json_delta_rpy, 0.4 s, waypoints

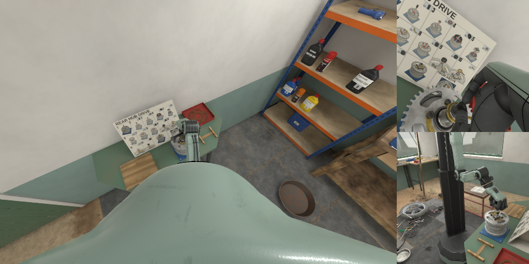R 581 74 202, -1 0 -100, 94 35 -1, 6, tips 23 38 128, 24 74 131, 8 53 77, -13 50 69. Base. Head -3 58. Camera 98 -4 992, 53 -3 -85, -5 -100 0

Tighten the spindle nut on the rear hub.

{"arm": {"position": {"x": -1.1, "y": -0.1, "z": -1.0}, "rotation": {"roll": -0.2, "pitch": -0.4, "yaw": -29.5}, "grip": 0.00, "thumb": {"thumb_x": 0.7, "thumb_y": 7.5, "thumb_z": -2.6}, "index": {"index_x": 1.5, "index_y": -8.7, "index_z": -4.8}, "middle": {"middle_x": 0.0, "middle_y": 0.8, "middle_z": -1.1}, "ring": {"ring_x": 0.0, "ring_y": 2.2, "ring_z": -1.4}}}
